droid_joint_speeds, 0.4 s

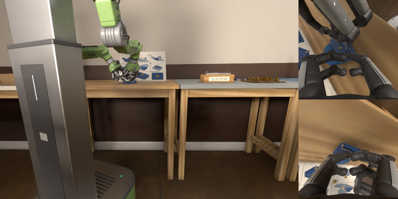R joints -12 -32 43 84 43 -82 -102, 450 -40 831, 36 40 -84, -70 71 3, 0, tips 0 0 146, 18 11 109, -18 11 109, -18 -11 108. L joints -10 -18 24 92 55 -92 9, 446 18 829, 25 -50 -83, -82 34 -46, 0, tips 0 0 147, 18 -11 109, -18 -11 108, -18 11 108. Torso joints 768. Base. Camera -489 -603 909, 89 39 -21, 40 -92 -1

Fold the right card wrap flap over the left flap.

[0.09, 0.02, 0.04, 0.01, 0.09, -0.14, -0.12, 1.00, 0.000, 0.000, 0.000, 0.000, 0.000, 0.000, 0.000, 0.000, 0.000, 0.000, 0.000, 0.000, 0.00, -0.02, 0.01, 0.02, 0.00, -0.01, 0.01, 0.97, 0.000, 0.000, 0.000, 0.000, 0.000, 0.000, 0.000, 0.000, 0.000, 0.000, 0.000, 0.000, 0.000, 0.000, 0.000, 0.000]
